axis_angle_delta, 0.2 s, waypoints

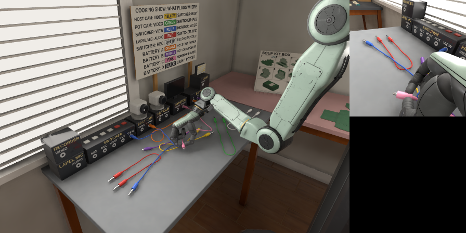R 511 10 28, -25 40 -88, 85 53 0, 0, tips 21 41 129, 24 67 131, 8 54 75, -14 52 67. Base. Camera 115 727 635, 46 -75 -48, -85 -52 1

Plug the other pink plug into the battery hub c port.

position: 0.0 0.0 0.0; rotation: 0.63 0.72 0.29 0.1; gripper: 0.0; thumb: 0.3 1.3 -0.6; index: 0.3 -1.3 -0.7; middle: 0.0 0.0 0.0; ring: 0.0 0.0 0.0
base: 0.0 0.0 0.0
